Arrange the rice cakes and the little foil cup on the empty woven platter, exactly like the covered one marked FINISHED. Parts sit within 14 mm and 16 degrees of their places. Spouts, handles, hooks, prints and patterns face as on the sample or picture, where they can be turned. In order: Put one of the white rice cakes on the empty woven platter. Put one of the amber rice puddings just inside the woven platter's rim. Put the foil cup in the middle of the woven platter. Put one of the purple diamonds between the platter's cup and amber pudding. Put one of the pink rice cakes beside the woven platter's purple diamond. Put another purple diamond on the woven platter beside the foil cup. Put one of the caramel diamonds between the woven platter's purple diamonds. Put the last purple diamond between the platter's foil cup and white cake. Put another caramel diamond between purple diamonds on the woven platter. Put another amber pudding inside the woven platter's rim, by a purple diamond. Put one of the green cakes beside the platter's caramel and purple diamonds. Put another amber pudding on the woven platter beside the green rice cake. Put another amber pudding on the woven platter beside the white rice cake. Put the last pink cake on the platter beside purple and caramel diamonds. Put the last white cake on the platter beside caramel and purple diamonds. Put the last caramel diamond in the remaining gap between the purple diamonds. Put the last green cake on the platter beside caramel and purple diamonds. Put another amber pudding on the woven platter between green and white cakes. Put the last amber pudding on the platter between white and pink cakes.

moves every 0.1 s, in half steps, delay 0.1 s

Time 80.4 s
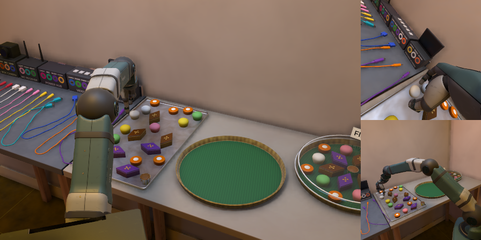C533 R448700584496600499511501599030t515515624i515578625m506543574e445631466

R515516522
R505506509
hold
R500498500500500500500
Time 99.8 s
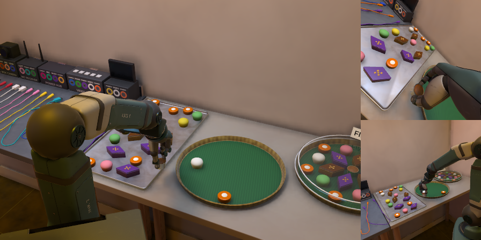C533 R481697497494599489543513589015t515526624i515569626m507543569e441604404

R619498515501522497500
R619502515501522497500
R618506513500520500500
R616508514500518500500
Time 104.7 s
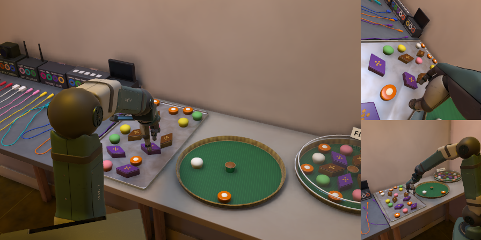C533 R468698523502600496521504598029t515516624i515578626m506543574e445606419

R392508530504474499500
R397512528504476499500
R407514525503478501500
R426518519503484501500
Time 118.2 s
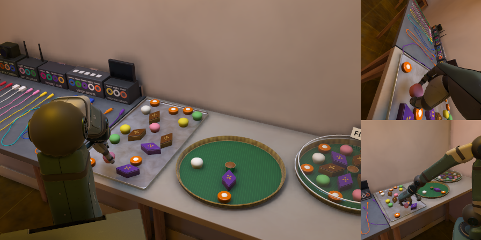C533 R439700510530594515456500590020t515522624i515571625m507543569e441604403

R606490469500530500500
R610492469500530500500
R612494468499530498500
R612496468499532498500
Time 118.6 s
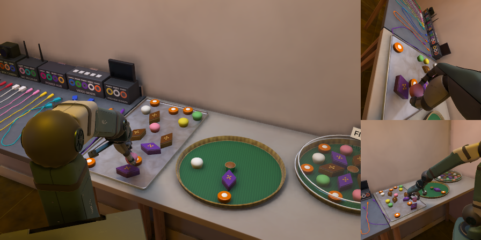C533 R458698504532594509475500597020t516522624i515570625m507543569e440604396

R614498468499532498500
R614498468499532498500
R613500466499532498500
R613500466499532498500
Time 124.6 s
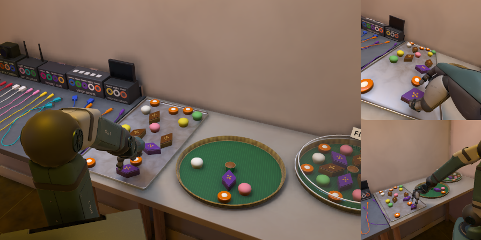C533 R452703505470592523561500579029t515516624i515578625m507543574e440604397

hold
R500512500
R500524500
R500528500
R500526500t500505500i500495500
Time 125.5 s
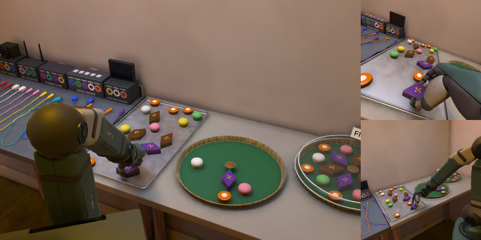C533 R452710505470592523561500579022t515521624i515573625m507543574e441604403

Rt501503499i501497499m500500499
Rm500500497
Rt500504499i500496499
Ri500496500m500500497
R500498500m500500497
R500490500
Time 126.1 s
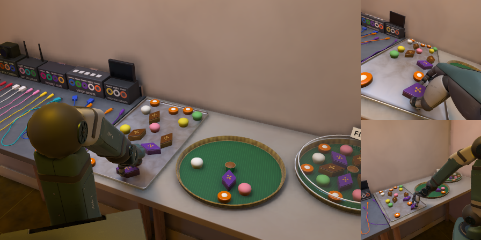C533 R452710505470592523561500579021t515522624i515572625m507543571e441604403

R500478500
R500462500
R504454500500502500500
R526456501500508500500
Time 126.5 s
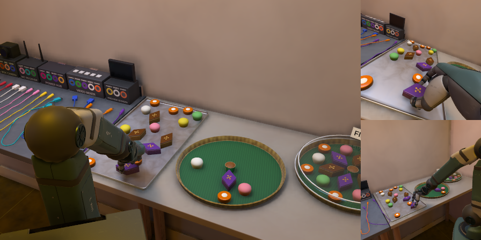C533 R452706505470592523561500579020t515522624i515571625m507543569e440604399

R552466502500514500500
R578478503500522500500
R596484504500526500500
R606490503500526500500
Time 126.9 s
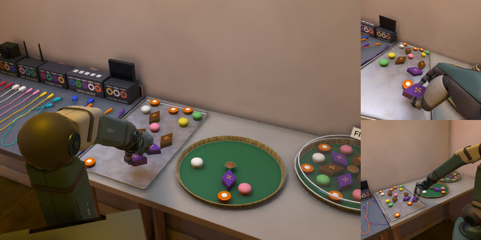C533 R461698505472592526568500573020t515522624i515571625m507543569e439605396

R610492501499526498500
R610494501499526498500
R610496501500524500500
R611498501499524498500
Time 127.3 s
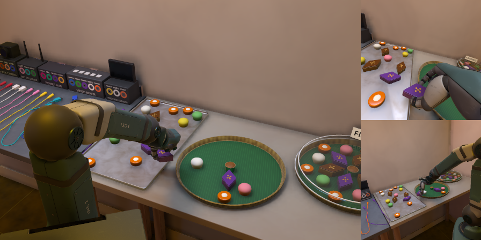C533 R482696506477592531580500560020t515522624i515571625m507543569e440604402

R611500501501522497500
R611502501501522497500
R611502499500520500500
R611504499500520500500
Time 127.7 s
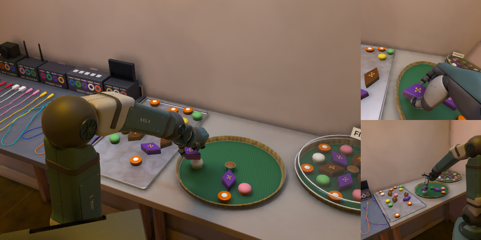C533 R504696507482592534589500546020t515522624i515571625m507543569e446604410

R610504501499518498500
R610508501501516497500
R607510500501516497500
R603512500500514500500
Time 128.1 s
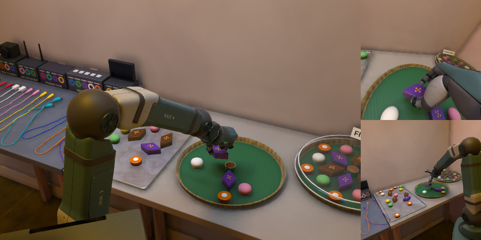C533 R529697508487592536594500533019t515522624i515571625m507543569e458608421

R592514500500512500500
R570518499502510499500
R547518499501506497500
R523512498
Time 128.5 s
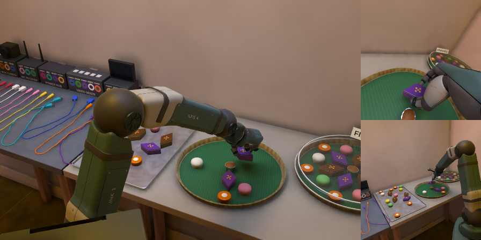C533 R544700508489592537597501526019t515522624i515571625m507543569e465611426

hold
R501500497
hold
R502502499
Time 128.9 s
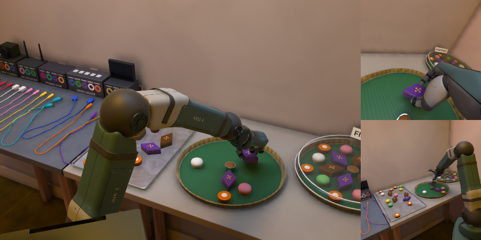C533 R547702508491592537597500525019t515522624i515571625m507543569e467612427

R503514503493492498500
R504526505485484495500
R502532506481478494500
R500530504480476493500
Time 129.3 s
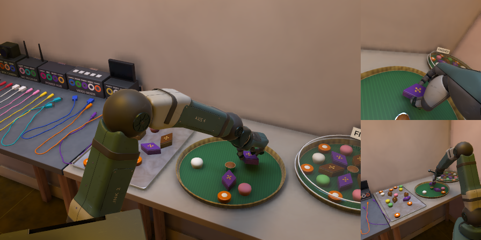C533 R548705508490594532595500530019t515522624i515571625m507543569e469613429

R498520505482474492500
R498514505482474492500
R497506503483474489500
R498502505483472489500
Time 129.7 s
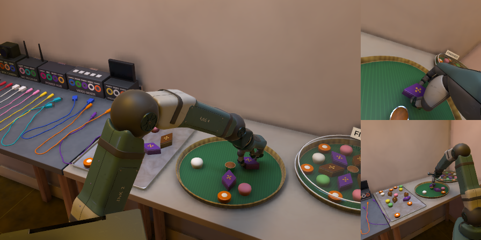C533 R547710509491598517588500547019t515522624i515571625m507543569e472615432

R498502505483472489500
R498502505483472489500
R497500503485472489500
R497500503486472486500
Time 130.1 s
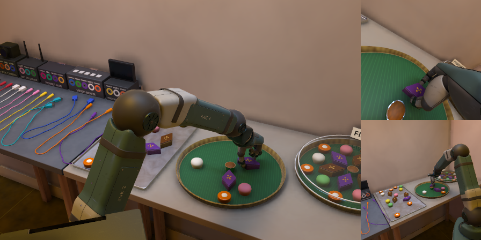C533 R547710509497600504577500563019t515523624i515570625m507543569e472615433

R497502503488472485500
R494502502488472485500
R494502502488472485500
R494500502487472483500
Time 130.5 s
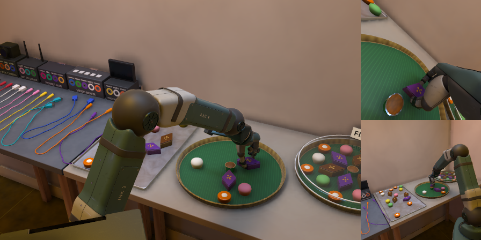C533 R547710509509599494561500579019t515523624i515570625m507543569e472615433

R496500501489472483500
R496502501489474483500
R494502502491474482500
R494502502490474480500
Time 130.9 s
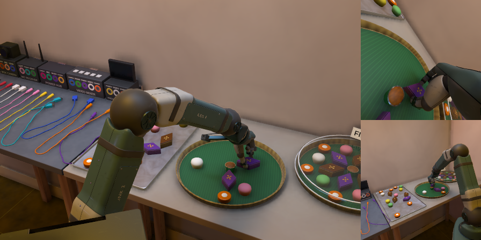C533 R547710509521597489547500588019t515523624i515570625m507543569e471615433

R494502500492474479500
R496502500492474478500
R496502500493476477500
R496502500494478479500t500502500
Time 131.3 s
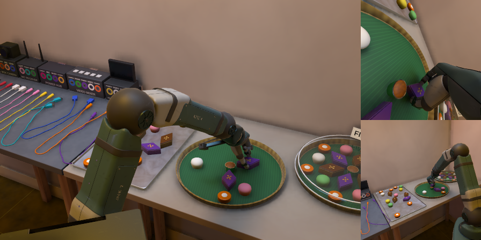C533 R546710509538592489529500596019t515523624i515570625m507543569e469614433

R496502500497486486500t500501500i500499500
R498500501t500499500i500501500
Rt500497500i500503500
R501500502500500500500t500496500i500503500
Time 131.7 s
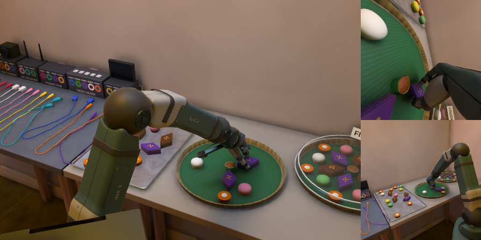C533 R546710509548587491519500598020t515522624i515571625m507543569e468613432

R500500500i500503500
Ri500503500m500500502
Rm500500504
hold
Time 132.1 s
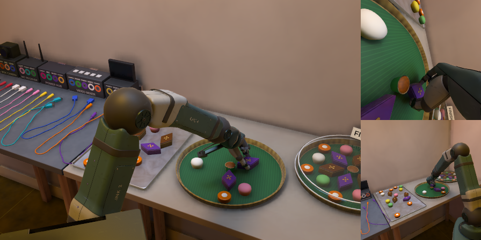C533 R546710509548587491519500598025t515519624i515575625m507543570e468613432

Rt500499501m500500503
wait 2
R500490500
R500478500
R500466500
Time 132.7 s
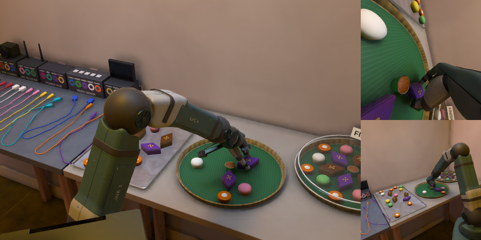C533 R546709509548587491519500598027t515518625i515576625m507543574e468613432

R494462502t500498500i500502500
R475464512500498504500
R450468525499496509500
R425476539498494511500
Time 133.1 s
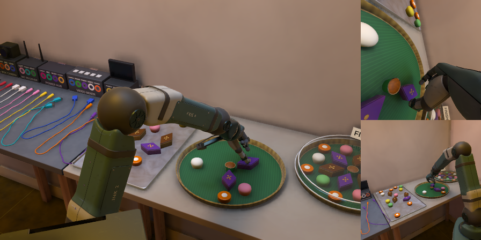C533 R543702511546588491518500598029t515516625i515578625m507543574e464611429

R409482547499492513500
R401488550497492516500
R399492551497490516500
R398496552497490514500
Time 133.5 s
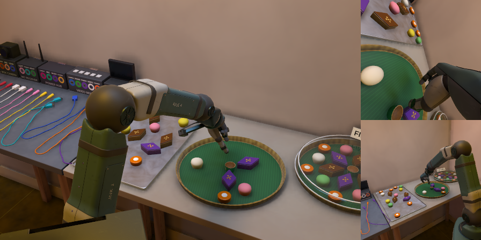C533 R527698519539592493513503599029t515516625i515578625m507543574e459610429

R396496554499490513500
R396496554497490514500
R396498554497490514500
R396500552496492512500
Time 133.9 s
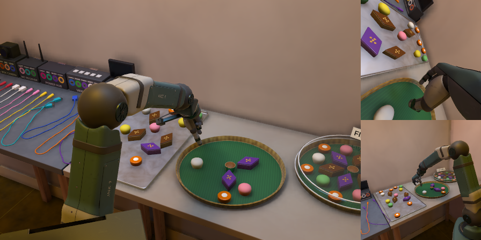C533 R504697531530595493505506600029t515516625i515578625m507543574e455610433

R396500552498492511500
R396502552498492511500
R396506552495492510500
R396506552495492510500
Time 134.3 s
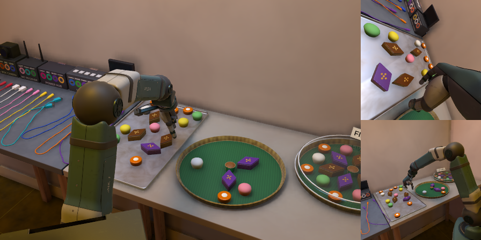C533 R486698540523597492499508600029t515516625i515578625m507543574e452611437

R396508552495492510500
R402512548497492508500
R412516544497494508500
R431518532498496505500
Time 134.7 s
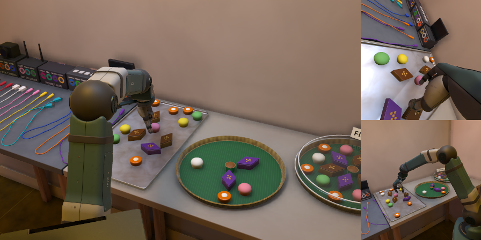C533 R466699550517598490492511599029t515516625i515578625m507543574e448615445

R453518522500498504500
R476512509501498502500
hold
hold
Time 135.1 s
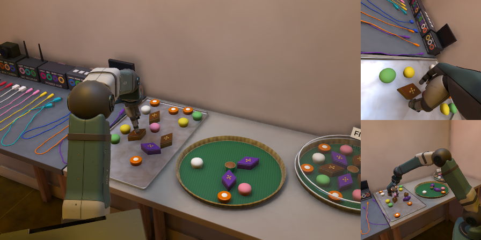C533 R455703555515598489490512599029t515516625i515578625m507543574e446618450

hold
R501512502
R501524502
R500532500
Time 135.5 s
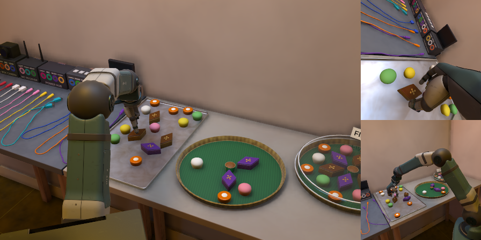C533 R455704555515598490489512599029t515516625i515578625m507543574e446618450

R499528498t500506500i500495500
R500520500
R500514500t500506500i500495500
Rt500505500i500495500
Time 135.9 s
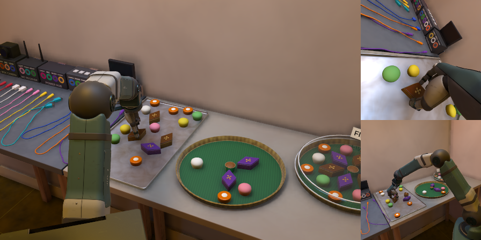C533 R455709555515598489489512599024t515520625i515574625m507543574e446619452

R500504500t500500499i500498500
Rt500504499i500496499
Ri501497499m500500498
Rt501505499m500500497
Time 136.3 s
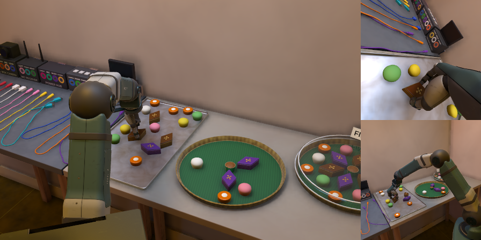C533 R455710555515598490489512599021t515521624i515572625m507543574e446619452

Ri501497500m500500497
R500498500m500500497
R500490500t500504500
R500478500
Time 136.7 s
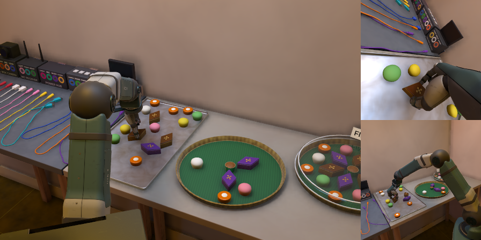C533 R455710555515598489489512599020t515522624i516572625m507543570e446619452

R500462500
R504454499
R522456485500504500500
R546466468500510500500i500495499m500501499
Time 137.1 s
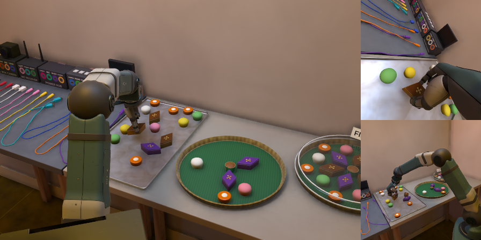C533 R457701554515598489490512599020t515523624i516572625m507543569e446617448

R568476453500514500500
R582484446500518500500
R589490441498520501500
R591492440498520501500
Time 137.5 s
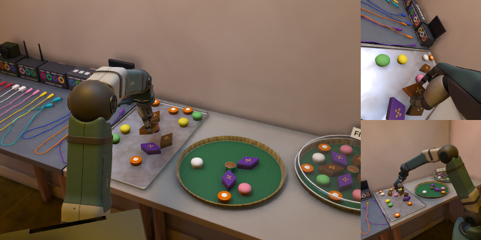C533 R470698545513598488500512599020t515523624i515571625m507544568e448613442

R591492440500520500500
R593494439500520500500
R593496439500522500500
R593498439500522500500
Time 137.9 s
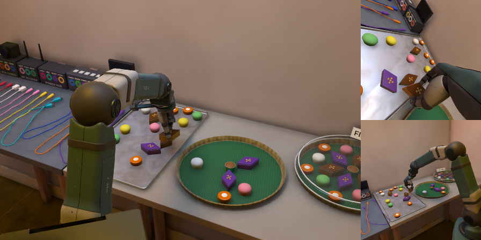C533 R487697533511598486515512598020t515523624i515571625m507544568e452610434

R592500438499522498500
R592500438497522499500
R593500439497522499500
R594502439500522500500
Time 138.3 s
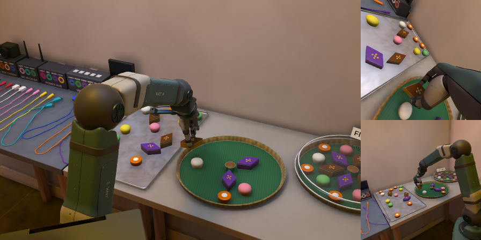C533 R505697520508598485530512594020t515523624i515571625m507544568e454609429

R594502437499522498500
R594504437500522500500
R592506438500522500500
R592508438500522500500
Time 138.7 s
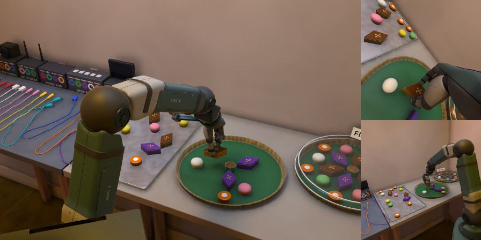C533 R523697508506598483545512588019t515523624i515571625m507544568e458609426

R586510440500522500500
R578514445500518500500
R559518458499514498500
R541518472499508498500
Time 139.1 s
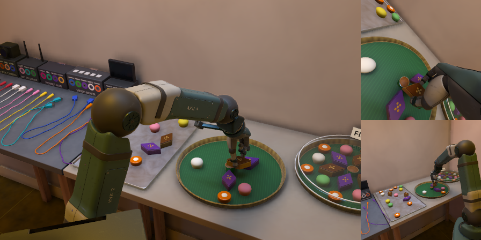C533 R539700497503598482558512581019t515523624i515570625m507544568e463610425

R522512485
R508504493500502500500
hold
Rt501504499i500497500
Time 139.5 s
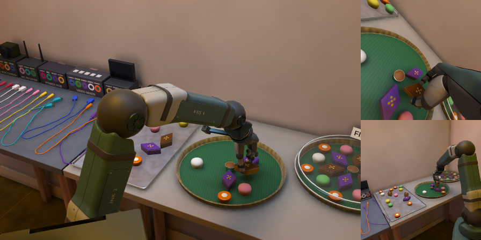C533 R543702494503598482560512579019t515523624i515570625m507544568e466611425

R502500499
R502512499503510503500
R502526499507518508500
R501534497508524510500
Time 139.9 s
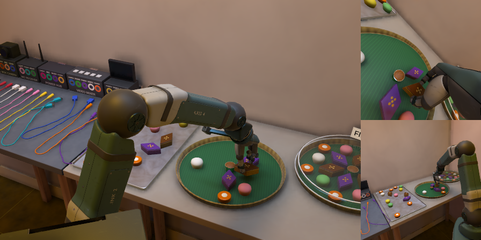C533 R543704494501599484563512576019t516524624i515571625m507544568e466611426

R503532497511526511500
R503522497512528510500
R503514497512528510500
R501508497512528508500
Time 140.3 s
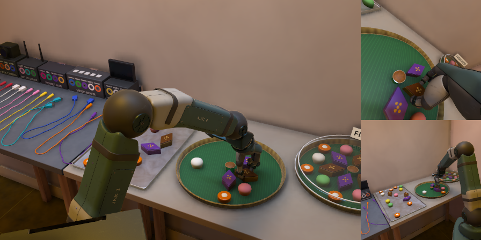C533 R543709494491599492576512564018t516524624i515571625m507544568e468612427

R500504496512528508500
R502502495512528508500
R502502495514528508500
R501502497514528508500
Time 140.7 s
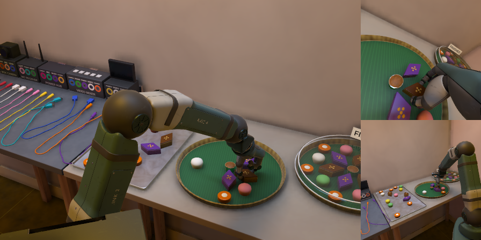C533 R543710494485599503586512549019t515524624i515570625m507544568e468612426

R500502496515528507500
R500502496515528507500
R500502496515526507500t500502500
R500502496510516505500t500501500i500499500
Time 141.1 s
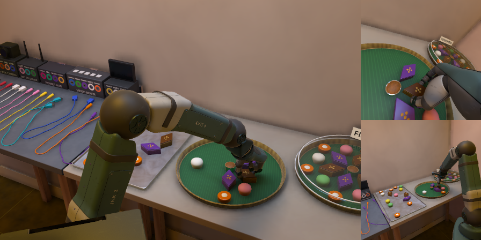C533 R543710494482597518594512532018t515524624i515570625m507544568e467611425

Rt500499500i500501500
Rt500497500i500504500
R500500500500500500500t500496500i500505500
hold
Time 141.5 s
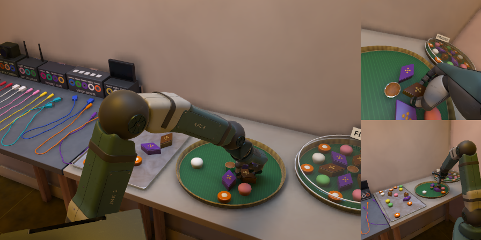C533 R543710493482596521595512528022t515521624i515573625m507544568e467611424

Rm500500502
Rt500498500m500500504
Rm500500504
hold
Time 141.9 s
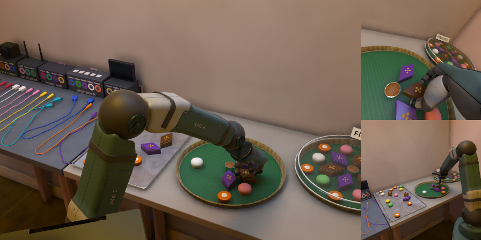C533 R543710493482596521595512528026t515519624i515576625m507544571e467611424

hold
R500490500
R500478500m500500501
R500466500
R498462501t500498500i500502500m499500501
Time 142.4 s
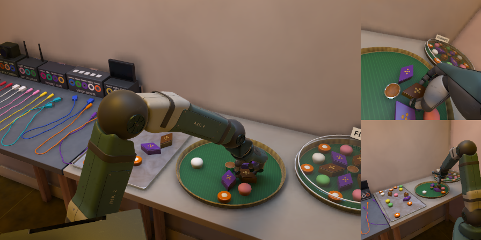C533 R543708493482596521595512528027t515518624i515576625m507544573e466610424

R483464511497492499500
R462470523494482496500m500500501
R444478532492472495500
R435484537492468495500
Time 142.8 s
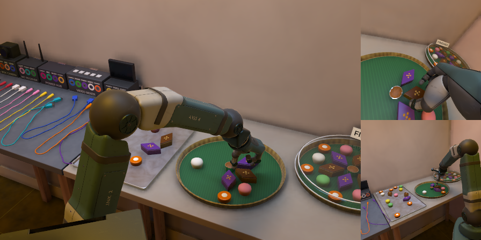C533 R540701495482597519594511533029t515516624i515577625m506544574e462609422

R431488539493468492500
R429492539493466492500
R428494540493466492500
R428496542493466494500
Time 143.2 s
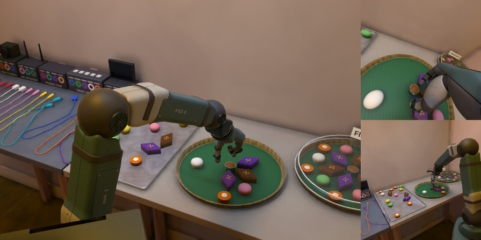C533 R527698502484598509584509553029t515516624i515577625m506544574e457607421

R428496542495468491500
R429496539496468491500
R429498539496468491500
R429500539496466491500
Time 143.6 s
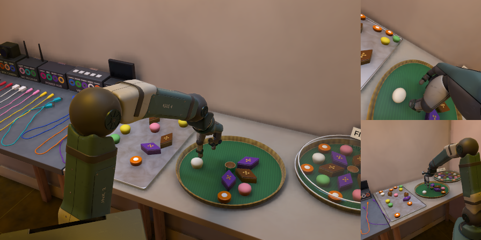C533 R513698510489599502570507572029t515516624i515578625m506544574e454607421

R427500538496466491500
R427500538496466491500
R429502538496468491500
R429504538498468490500
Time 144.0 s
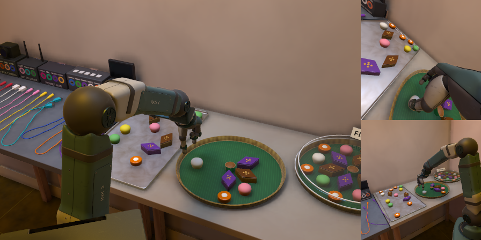C533 R499697517496600497551505586029t515516624i515578625m506544574e451607422

R428504536500468489500
R426504536500466489500
R426508536500466489500
R428508536500468489500
